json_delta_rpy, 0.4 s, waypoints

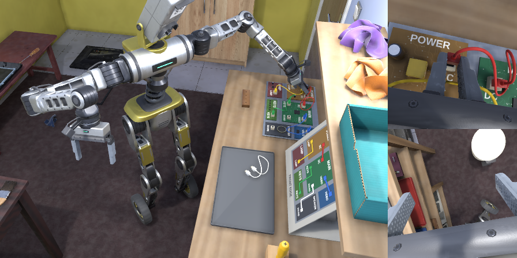R 397 -433 341, 27 -16 -95, -73 -68 -9, 110. L 332 716 63, 48 46 -74, 69 -72 0, 16. Base. Camera 1157 -567 1167, -59 40 -70, 57 82 0

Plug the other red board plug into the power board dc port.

{"right": {"position": {"x": -0.1, "y": -0.1, "z": 0.0}}, "left": {"position": {"x": -0.7, "y": -0.5, "z": -6.7}, "grip": 0.00}}
